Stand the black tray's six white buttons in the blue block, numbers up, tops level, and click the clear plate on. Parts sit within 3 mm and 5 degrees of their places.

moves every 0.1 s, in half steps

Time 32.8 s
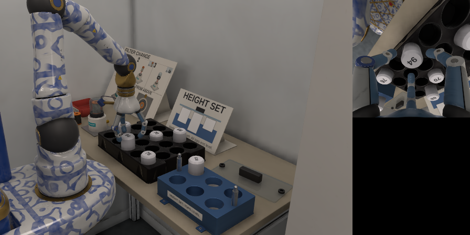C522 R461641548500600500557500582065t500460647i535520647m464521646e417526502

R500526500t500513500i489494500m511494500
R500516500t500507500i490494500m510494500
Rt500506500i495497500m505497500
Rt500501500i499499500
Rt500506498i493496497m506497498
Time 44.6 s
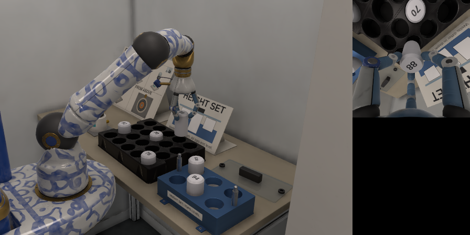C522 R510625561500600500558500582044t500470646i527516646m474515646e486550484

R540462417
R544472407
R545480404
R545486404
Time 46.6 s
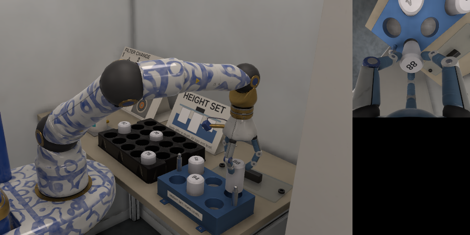C522 R546628474500600500557500582044t500470646i527515646m474514646e476557435

hold
hold
R497506499
R497514499
R497518499
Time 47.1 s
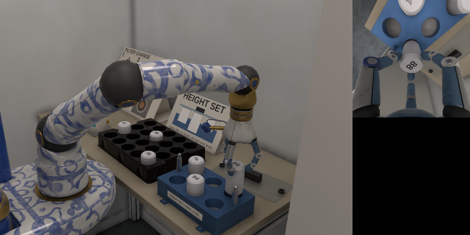C522 R546629474500600500558500582044t500470646i527515646m474514646e476557434

R498520501497500499500
R498524501
R500528500
R500536500
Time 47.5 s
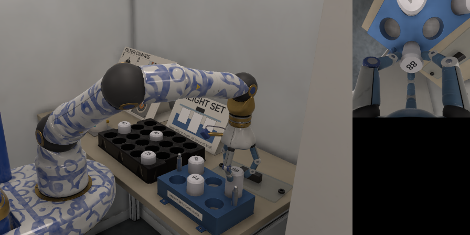C522 R546635474500600499558501582044t500470646i527515646m474514646e477559434

R500542500
R498534501
R498522501
R500510500
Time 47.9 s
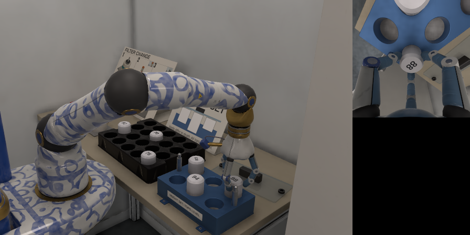C522 R546642474500600499558501582044t500470646i527515646m474514646e478561433

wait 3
Rt500506498i493495498m507496498
R500498500t500499500i499500500m501500500
R500496500i501501500m499500500
R500492500t500499500i501501500m499501500
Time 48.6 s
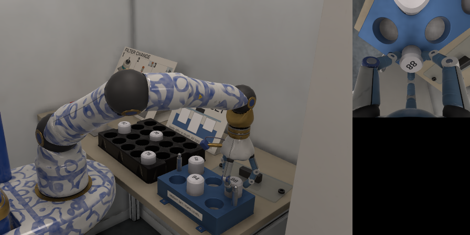C522 R546642474500600499558501582047t500468646i528516646m473515646e479561433

R500480500t500498500i502501500m498501500
R498464501t500497500i502501500m498501500
R494446500t500492500i507504500m493504500
R484434504t500487500i511507500m488507500
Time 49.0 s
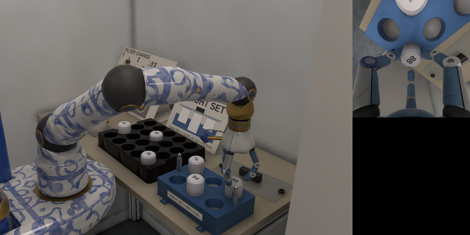C522 R545635474501600499558500582055t500464646i531518646m470517646e477558434

R458430513t500486500i512507500m487508500
R432432523
R416442531
R407454537e438456500
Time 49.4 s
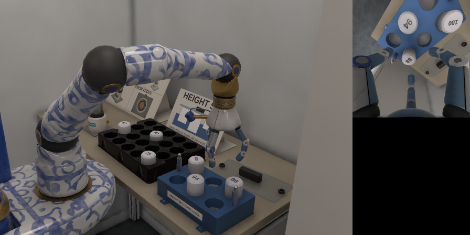C522 R533621479501600499558500582082t500451646i543524646m458524646e466548434

R402462541
R401468543
R401474550
R401478554e450474508
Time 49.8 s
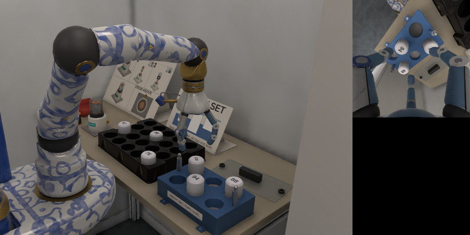C522 R513614488502600499558500582083t500451646i543525646m457525646e452539436

R403484555e459482505
R404486557e466484506
R404490563e474484512
R408494568e483484517
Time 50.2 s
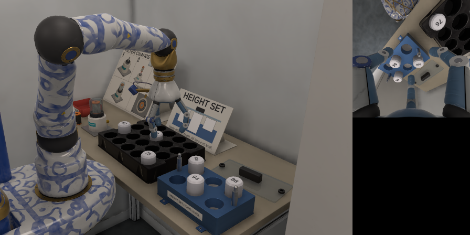C522 R493611501502600499558500582083t500451646i543525646m457525646e444535438

R411498571e492484524
R413500577e497482533
R419504581e500480545
R424508584
